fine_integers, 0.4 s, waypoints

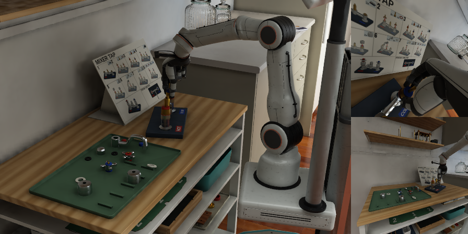R 539 -341 114, 0 1 -100, 47 -89 -1, 26, tips 22 41 177, 34 89 178, 9 87 177, -15 61 80, -31 59 73. Base. Camera 106 1601 857, 19 -90 -40, -98 -21 1
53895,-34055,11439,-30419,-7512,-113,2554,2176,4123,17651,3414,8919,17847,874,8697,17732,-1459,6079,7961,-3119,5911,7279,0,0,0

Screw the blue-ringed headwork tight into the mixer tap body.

53807,-34039,11550,-31253,3132,64,1103,2433,5707,17242,3206,7874,17526,820,8173,17525,-1494,6130,7919,-3026,5871,7314,-1,9,0
